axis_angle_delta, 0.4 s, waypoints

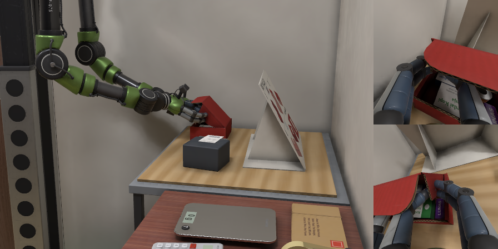R 555 -48 108, 92 3 -40, -9 -96 -28, 0, tips 0 -8 145, 12 5 145, -12 7 146. L 589 100 106, 98 12 -17, 13 -99 5, 0, tips 0 5 144, 12 -9 147, -12 -7 145. Base. Camera 510 -1699 468, -1 97 -23, 100 1 0

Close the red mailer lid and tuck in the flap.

right position: -0.5 0.1 -0.8; rotation: -0.17 -0.99 -0.02 6.4; thumb: 0.0 2.4 -1.5; index: 0.0 -1.4 -0.6; middle: 0.0 -2.1 -1.1
left position: -0.6 0.4 -0.9; rotation: -0.11 -0.99 0.08 7.4; thumb: 0.0 -2.0 -1.1; index: 0.0 2.4 -1.4; middle: 0.0 2.0 -1.0
